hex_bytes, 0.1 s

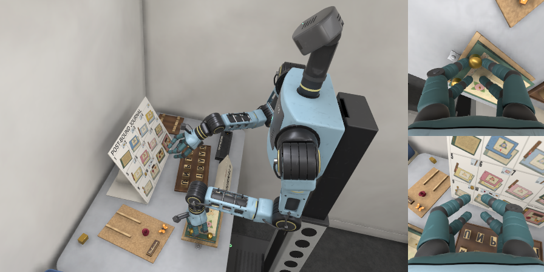R -50 886 939, -75 65 -13, -17 0 99, 16, tips 19 -16 131, 19 16 131, -19 16 131, -19 -16 131. L 66 1033 664, 7 100 3, -41 0 91, 18, tips 18 16 131, 19 -19 131, -19 -14 130, -19 14 130. Base. Camera 1083, 6 64 76, 100 -9 0

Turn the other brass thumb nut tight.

800800800800800800DA48008008008008008008008008008008008008067E77FB81280193DFD28017F17F880081F7F28008197F68007E67F6800800800
